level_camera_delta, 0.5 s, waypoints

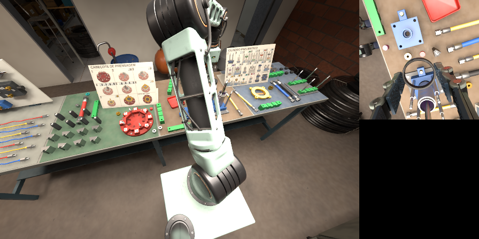R 141 432 588, 0 100 -1, -25 1 97, 56. Base. Camera 702, 0 82 58, 100 0 0

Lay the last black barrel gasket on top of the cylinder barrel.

R642490524500500500491
